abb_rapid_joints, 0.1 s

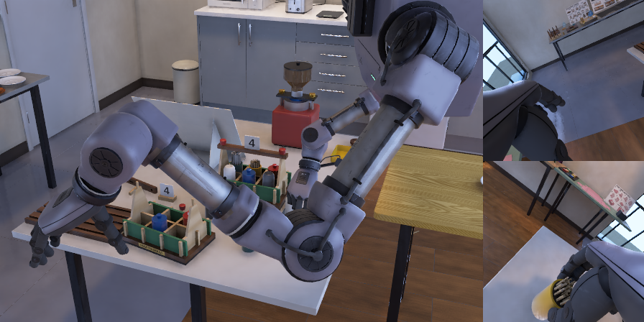R joints -41 35 102 75 -46 -85, 139 -348 105, -1 0 -100, 42 91 0, 37, tips 15 20 124, 23 72 125, 5 72 126, -11 40 60, -27 38 54. L joints 31 21 103 34 -100 5, 572 328 477, -9 -16 -98, -98 16 7, 96, tips 15 12 123, 26 -105 124, 5 -106 125, -16 -106 122, -40 -102 103. Torso joints 678. Base. Camera 327 1019 966, 0 -90 -44, -100 0 -1
T_ROB_R: MoveAbsJ [-41.4,35.4,102.1,75.0,-46.4,-85.1], vmax, fine, tool0;
T_ROB_R: g_MoveTo 36.8;
T_ROB_R: Set_thumb [14.7,20.2,124.2];
T_ROB_R: Set_index [22.7,72.1,125.3];
T_ROB_R: Set_middle [5.0,72.0,125.6];
T_ROB_R: Set_ring [-11.4,40.0,59.7];
T_ROB_R: Set_little [-27.2,38.0,54.5];
T_ROB_L: MoveAbsJ [31.1,20.5,103.1,34.0,-99.8,5.0], vmax, fine, tool0;
T_ROB_L: g_MoveTo 96.0;
T_ROB_L: Set_thumb [15.0,12.0,123.1];
T_ROB_L: Set_index [25.9,-105.5,124.4];
T_ROB_L: Set_middle [5.0,-106.2,125.3];
T_ROB_L: Set_ring [-16.1,-106.3,121.7];
T_ROB_L: Set_little [-39.7,-102.0,103.2];
Set_torso [678.2];
Set_base [0.0,0.0,0.0];

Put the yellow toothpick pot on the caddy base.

T_ROB_R: MoveAbsJ [-42.9,40.7,109.1,72.3,-42.4,-70.8], vmax, fine, tool0;
T_ROB_R: g_MoveTo 22.1;
T_ROB_R: Set_thumb [16.1,38.2,120.2];
T_ROB_R: Set_index [21.8,62.7,123.5];
T_ROB_R: Set_middle [5.0,61.6,122.7];
T_ROB_R: Set_ring [-11.4,40.5,58.4];
T_ROB_R: Set_little [-27.2,39.1,52.7];
T_ROB_L: MoveAbsJ [31.1,20.5,103.1,33.9,-99.8,4.9], vmax, fine, tool0;
Set_base [-0.1,-0.1,0.0];
